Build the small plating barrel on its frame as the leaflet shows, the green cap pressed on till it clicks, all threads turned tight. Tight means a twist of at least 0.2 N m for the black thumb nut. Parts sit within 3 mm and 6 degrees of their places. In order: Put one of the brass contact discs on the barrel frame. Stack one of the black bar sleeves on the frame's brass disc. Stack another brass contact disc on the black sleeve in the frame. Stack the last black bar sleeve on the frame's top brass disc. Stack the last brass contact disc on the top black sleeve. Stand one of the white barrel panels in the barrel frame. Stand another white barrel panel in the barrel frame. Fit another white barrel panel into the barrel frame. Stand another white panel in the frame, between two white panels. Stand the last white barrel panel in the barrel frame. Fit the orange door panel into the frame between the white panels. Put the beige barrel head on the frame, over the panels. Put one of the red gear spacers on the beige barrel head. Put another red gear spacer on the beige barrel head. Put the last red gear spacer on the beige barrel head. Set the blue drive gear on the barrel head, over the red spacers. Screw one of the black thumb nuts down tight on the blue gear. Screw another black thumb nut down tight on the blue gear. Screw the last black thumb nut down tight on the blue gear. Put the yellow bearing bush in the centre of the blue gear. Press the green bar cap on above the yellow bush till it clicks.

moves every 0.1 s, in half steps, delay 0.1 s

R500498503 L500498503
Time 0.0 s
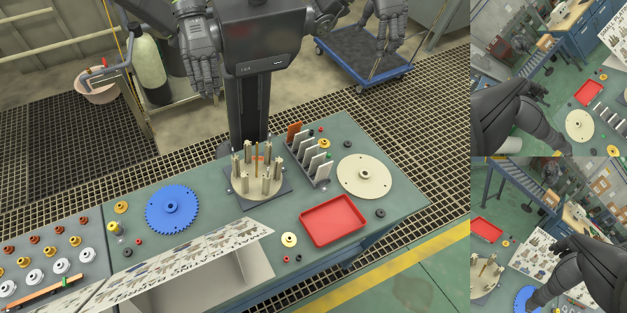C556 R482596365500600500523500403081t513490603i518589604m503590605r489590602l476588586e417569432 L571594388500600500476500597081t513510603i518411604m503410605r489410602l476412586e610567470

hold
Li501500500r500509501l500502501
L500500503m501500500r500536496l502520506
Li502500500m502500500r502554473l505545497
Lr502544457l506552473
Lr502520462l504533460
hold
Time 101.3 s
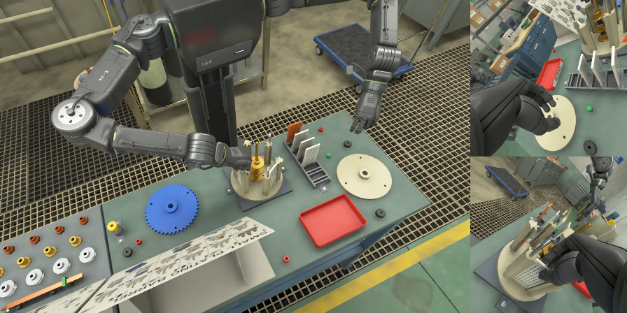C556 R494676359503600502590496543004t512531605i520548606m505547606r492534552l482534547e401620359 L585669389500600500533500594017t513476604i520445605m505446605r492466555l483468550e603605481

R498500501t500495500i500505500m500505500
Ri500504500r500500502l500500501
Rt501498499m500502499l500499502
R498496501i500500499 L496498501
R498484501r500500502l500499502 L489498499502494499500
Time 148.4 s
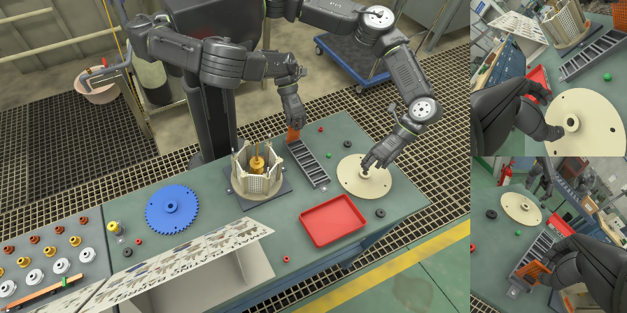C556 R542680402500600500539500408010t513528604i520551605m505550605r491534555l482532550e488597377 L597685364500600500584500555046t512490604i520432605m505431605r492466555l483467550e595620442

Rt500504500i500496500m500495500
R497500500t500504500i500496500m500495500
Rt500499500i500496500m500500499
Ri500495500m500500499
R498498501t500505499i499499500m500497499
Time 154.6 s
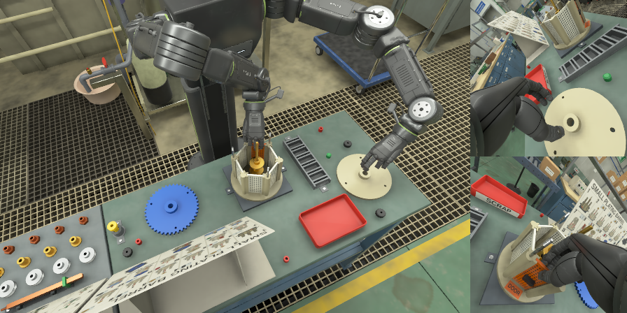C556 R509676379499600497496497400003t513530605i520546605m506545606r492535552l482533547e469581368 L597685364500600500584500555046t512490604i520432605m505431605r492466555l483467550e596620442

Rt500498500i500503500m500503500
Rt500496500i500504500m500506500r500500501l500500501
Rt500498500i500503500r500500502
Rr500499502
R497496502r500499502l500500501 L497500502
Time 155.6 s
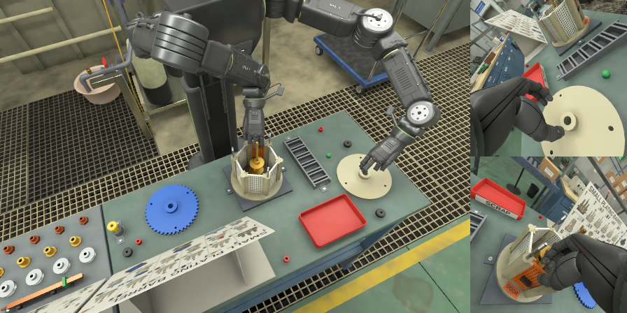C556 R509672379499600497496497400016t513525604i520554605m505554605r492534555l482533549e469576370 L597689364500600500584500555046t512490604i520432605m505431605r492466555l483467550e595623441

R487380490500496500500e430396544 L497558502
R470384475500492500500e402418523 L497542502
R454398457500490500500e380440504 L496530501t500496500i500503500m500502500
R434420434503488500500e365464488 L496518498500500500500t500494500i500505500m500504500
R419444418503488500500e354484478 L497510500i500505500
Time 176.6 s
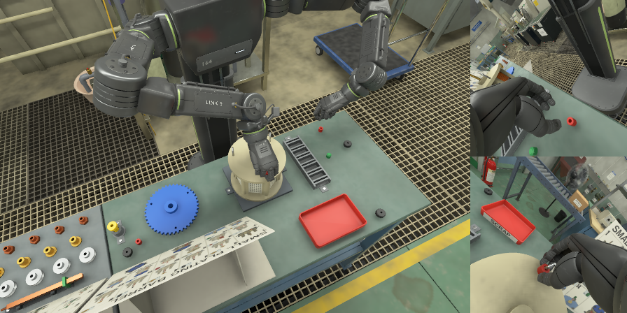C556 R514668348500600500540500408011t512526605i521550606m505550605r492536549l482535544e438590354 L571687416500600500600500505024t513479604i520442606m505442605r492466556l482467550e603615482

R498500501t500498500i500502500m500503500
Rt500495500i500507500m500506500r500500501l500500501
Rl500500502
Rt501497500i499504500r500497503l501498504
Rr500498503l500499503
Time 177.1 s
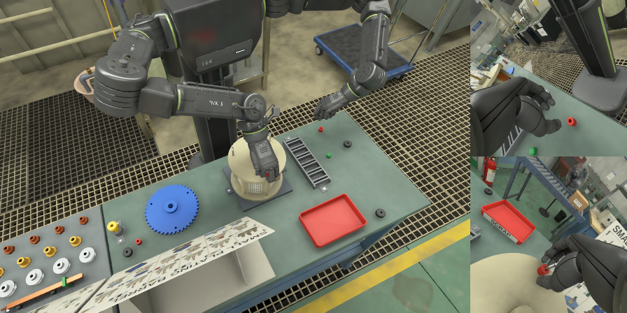C556 R514668349500600500540500408023t512521605i520557606m505556605r492535550l482534546e438590354 L571687416500600500600500505024t513479604i520442606m505442605r492466556l482467550e603615482

R496496501r500499503 L498500501
R496482501r500500502l500500501 L498516501
R496464501m500501500r500500503l501499502 L498534501
R496442501499498498500 L497556502
R492430499499496498500 L497568502
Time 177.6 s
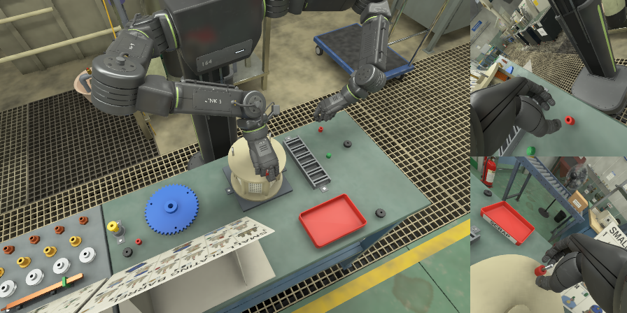C556 R514664349500600500540500408024t513521605i520557606m505557605r492533555l482533549e437588355 L571691416500600500600501505024t513479604i520442606m505442605r492466556l482467550e603616481

R475434494500492500500e456464511 L498568501500498500500
R455448487500486500500e435472510 L496558501
R426472476500480500500e405488511 L497542500
R402492465500476500500e377506511 L496530501t500497500i500504500m500503500
R383512459500472500500e359524518 L496518501t500495500i500506500m500505500
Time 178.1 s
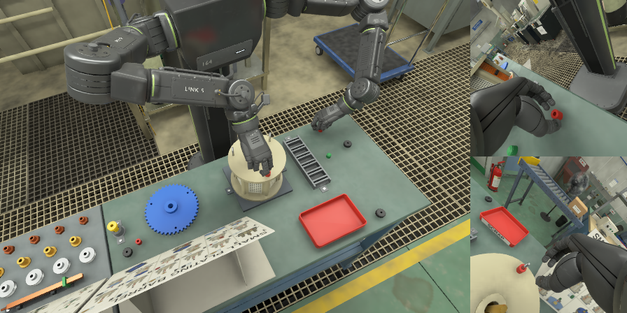C556 R507655346500600500547500412024t513521605i520557606m505558605r492533555l482533550e428583356 L571702416499600500600501506024t513479604i520442606m505442605r492466556l482467550e603620477

R373526457500470500500e347548524 L497510502t500495500i500506500m500505500
R369536455500470500500e344570534 Lt500496500i500507500m500505500
R367540456500468500500e347586547 Lt500496500i500507500m500505500
R368546453501468502500e356590558 Lt500496500i500507499m500505500
R369548455500468500500e373582568 Lt500499500i500503499m500501500
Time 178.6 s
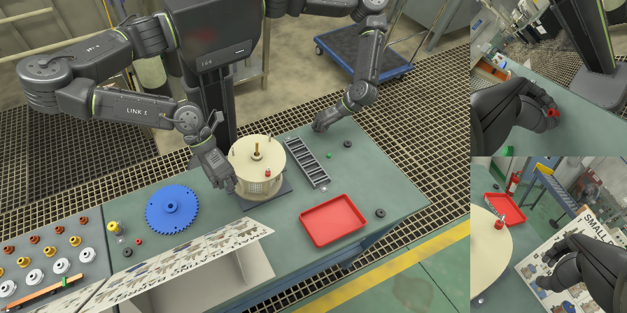C556 R483660337501600500564500423024t513521605i520557606m505558605r492533555l482533550e398593361 L571704416499600500600501506011t513473605i520451606m505449606r492466556l482467550e603621477

R369550455500468500500e395568571 Lt500494498i499503498m500502498r500500499l500500499
R369550455498468501500e411558571 Lt501491497i499504499m500503498r500500497l500500498e501494492
R369550455498468501500 Li499504499
R369550455498468501500 Li499505499m499504499l501500498
R369552455498468501500 Lr500500498l501500498
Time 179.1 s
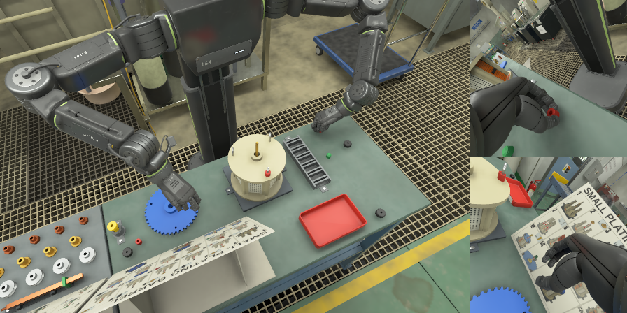C556 R457670328500600501579500439024t513521605i520557606m505558605r492533555l482533550e376606375 L571704416499600500600501506009t513472604i520452606m506450605r492466553l482467548e603620476

R372552455498466501500 Lr500500498
R372552455498466501500 Lt501492498r500500498l500500498
R375550455497466500500
R379544457499470498500 Li499506498r500500498l500500498
R388540460497472500500
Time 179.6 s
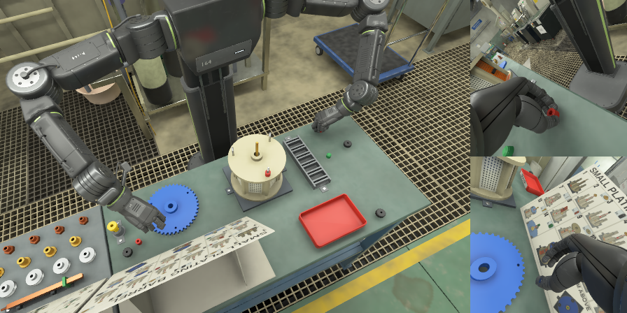C556 R432681319500600501591500458024t513521605i520557606m505558605r492533555l482533550e370611383 L571704416499600500600501506008t513472604i520452606m505451605r492467551l482467546e603620476

R406530466497476500500
R428524475498480501500
R455514484 Lr500499499l500499499
R477506493
hold
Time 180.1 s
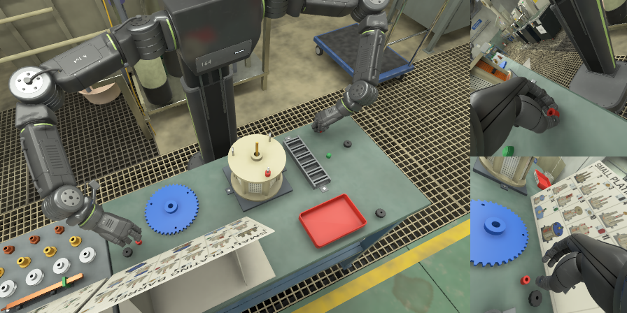C556 R416687313500600500596500471024t513521605i520557606m505558605r492533555l482533550e371613381 L570704416500600500600500506008t512472604i520453606m505451605r492466549l482466544e603620476

hold
Lr499499499l500499500
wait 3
R502498503 L501500502
R504498505 L502500503
hold
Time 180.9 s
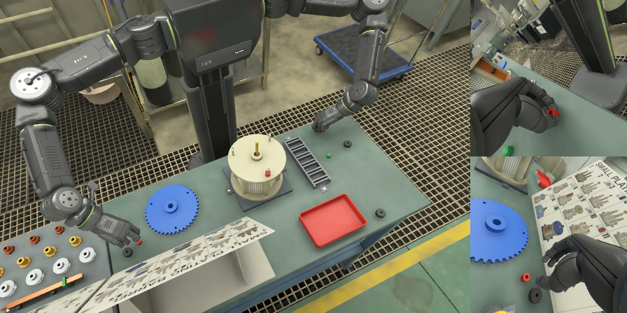C556 R416687313500600500596500471024t513521605i520557606m505558605r492533555l482533550e371613381 L571704416500600500600501506008t512472604i520453606m505451605r491465548l482465544e603620476

hold
hold
hold
L498484501
L494466499
L481444489
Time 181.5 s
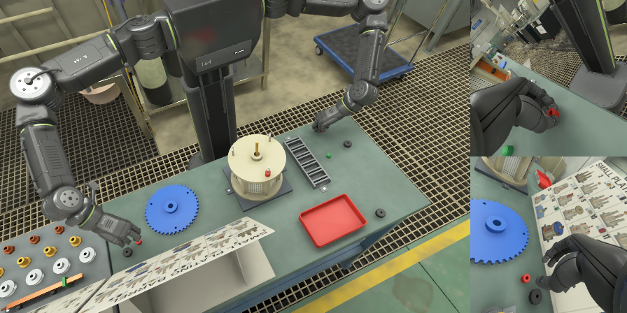C556 R416687313500600500596500471024t513521605i520557606m505558605r492533555l482533550e371613381 L571703416499600500600501506008t512472604i520453606m505451605r491465548l482465544e603619477

L464428477
L446414463
L432404454
L424398447
L417398445
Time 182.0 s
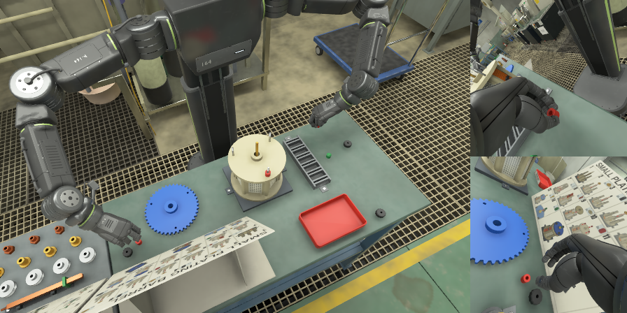C556 R416687313500600500596500471024t513521605i520557606m505558605r492533555l482533550e371613381 L564690411500600500600500506008t512472604i520453606m505451605r491465548l482465544e603616475

L415400442e497466431
L412402442500500500500
L411404440
L408406440
L407410438
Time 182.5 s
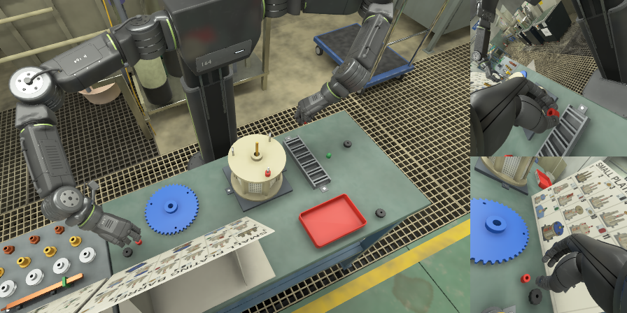C556 R416687313500600500596500471024t513521605i520557606m505558605r492533555l482533550e371613381 L547670399500600500600500506008t512472604i520453606m505451605r491465548l482465544e602610462

L404414438e468456403
Re501496494 L404424438t503492498m501503499e461458401
L407436438e455460403
L417456445
L429482454
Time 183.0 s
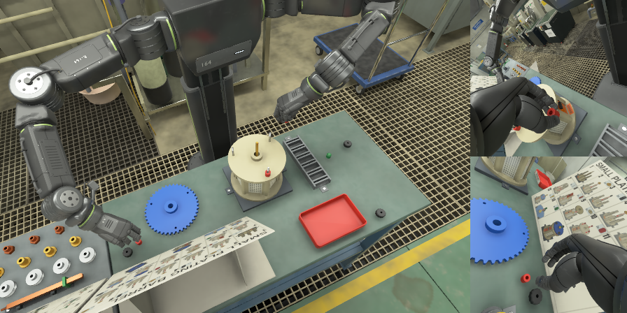C556 R416687313500600500596500471024t513521605i520557606m505558605r492533555l482533550e371612381 L529654386500600500600500506008t513472604i520453606m505451605r491465548l482465544e596602443

L450508468
L467526480
L485526491
L494518499
hold
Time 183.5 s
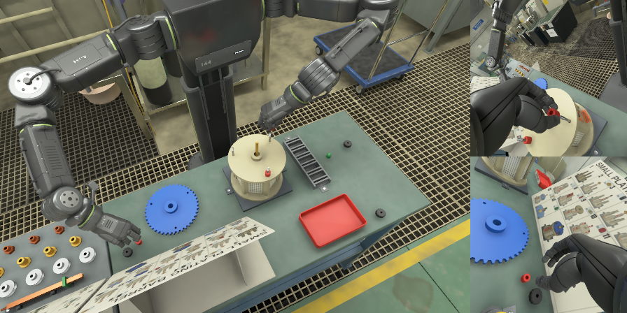C556 R416687313500600500596500471024t513521605i520557606m505558605r492533555l482533550e371612381 L518655379500600500600500506008t514473605i520453606m506451605r491465548l482465544e590602433

L500502503
hold
hold
L501504502
L501508504
L501512504
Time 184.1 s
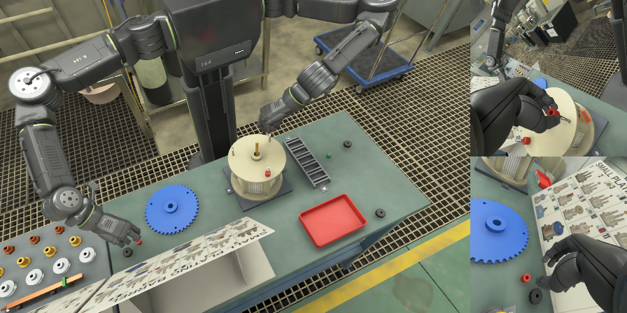C556 R416687313500600500596500471024t513521605i520557606m505558605r492533555l482533550e371612381 L518656379500600500600500506008t514473605i520453606m506451605r491465548l482465544e590602433

L502512506
L500514503
L498514501
L498514501
L501514502
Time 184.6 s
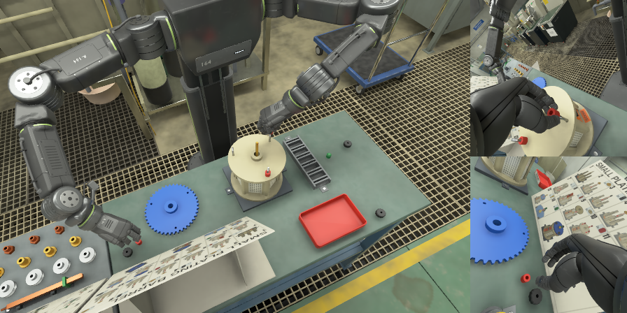C556 R416687313500600500596500471024t513521605i520557606m505558605r492533555l482533550e371612381 L518659379500600500600500506008t514473605i520453606m506451605r491465548l482465544e590604432

L502520503e496504495
L502528503t500492498m500502499
L502534503
L502536503
L502532503
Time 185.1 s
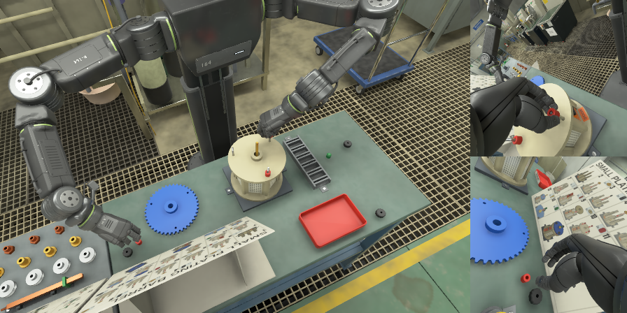C556 R416687313500600500596500471024t513521605i520557606m505558605r492533555l482533550e371613381 L518663379500600500600500506008t513472605i520453606m506450605r491465548l482465544e590605432

L501524502
L500516503
Lt502494498i499505498
L501506504t501498500i500502500m500501500
Lt500501500i500499500m500499500
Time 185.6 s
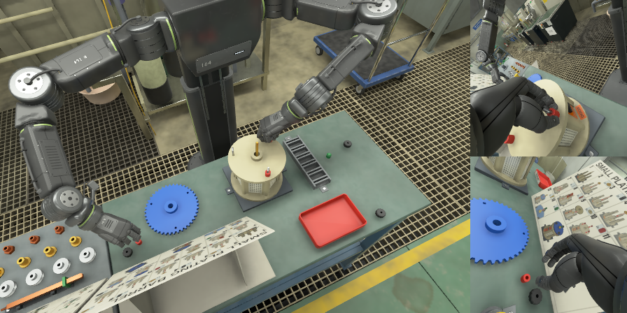C556 R416687313500600500596500471024t513521605i520557606m505558605r492533555l482533550e371613381 L518668379500600500600500506008t512472605i521453606m506450605r491465548l482465544e590608431

L502502503t500501500i500498500m500498500
Lt500502500i499498500m500498500
Lt500502500i500497500m500497500
L500500503t500505500i500493500m500495500r500500501l500500501
Li500492500m500495500l500501503
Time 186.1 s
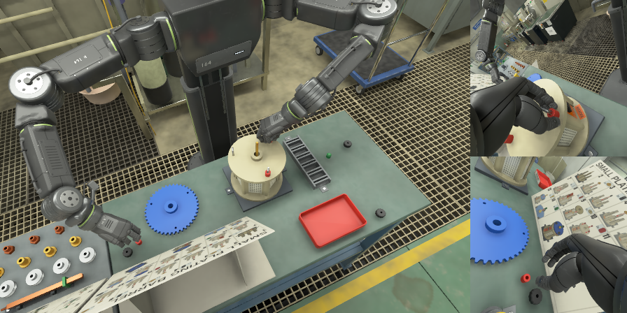C556 R416687313500600500596500471024t513521605i520557606m505558605r492533555l482533550e371613381 L518668379500600500600500506015t512475605i520450606m506447606r491465548l482465544e590608431

Lt500502500i499494500r500501505
Li499497499l501502504
R502500503 L501496502i500500499r500500503
R501516504 L502482503m499500500r500500502l501501502
R499534506 L502462503t500502500i500499500m499498500r500500502l500500502
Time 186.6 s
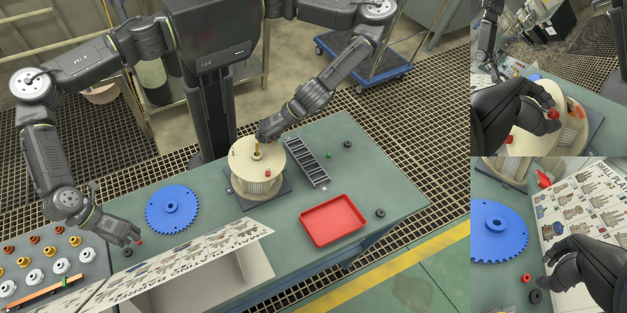C556 R416687313500600500596500471024t513521605i520557606m505558605r492533555l482533550e371613381 L518668379500600500600500506023t512478605i520443605m506443606r491466553l482467548e590608431

R498556504 L502440503500496500500t500507500i500493500m500493500e503468508
R498568504 L505426504500490500500e505458514
R499568506 L520430507500480500500r500500501e515460529
R499558506e518526484 L538444513500470500500e524468547
R501542504e513522487 L562466518500462500500e534476567
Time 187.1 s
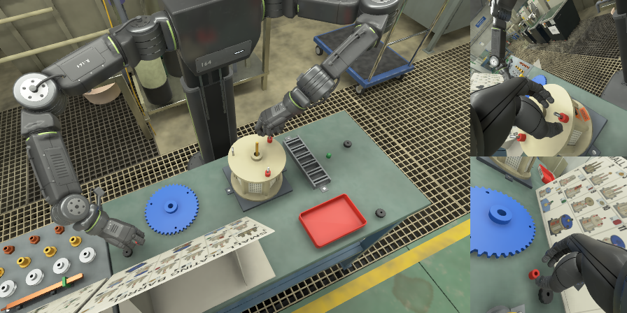C556 R416698313500600500596500471024t513521605i520557606m505558605r492533555l482533550e375615377 L519657379500600500599500512036t512485605i520436605m506436606r491466555l482467550e592601436

R501528504t500505500i500496500m500497500 L578486523500456500500e539484583
R501518504t500507500i500493500m500495500 L588502526501452502500
Rt500507500m500495500 L591514526501450502500
R501504502t500507500i500493500m500495500 L591524526500450500500
Rt500506500i500493500m500495500 L591530526500450500500
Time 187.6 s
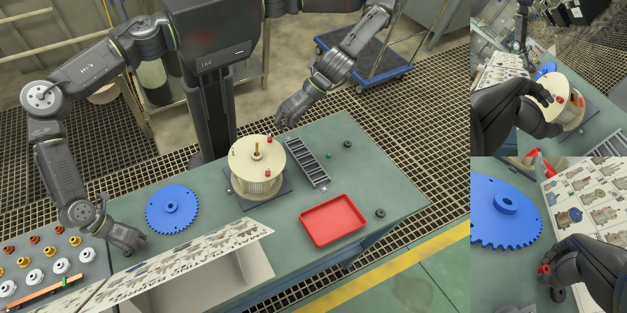C556 R416704313500600500596500471013t513527605i520552606m505553605r492533555l482533550e376618376 L533655383499600500592500539037t512485605i520436605m506436606r491466555l482467550e598600449

Rt500503499i500496499m500499500 L590532524500450500500
Rt500507497m500498498 L590536524502450499500e517510581
Rt501510496i499497498m500497498r500500498l500500498 L588538523502448499500
L587540524500450497500
Ri499495498m500495498r500500497l501500498 L584542524499450498500
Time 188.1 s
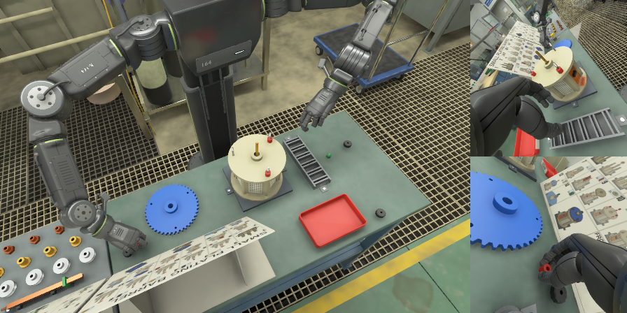C556 R416704313500600500596500471008t513530604i520549606m505552605r492533554l482533549e376618376 L553662387499600500571500570037t512485605i520436605m506436606r491466555l482467550e603603469

R500498503t501508498i499494498l501500498 L584542524499450498500
L584546524500448500500
Rr500500498l500500498 L584546524500448500500
L583548522500450500500
L581550523499450498500
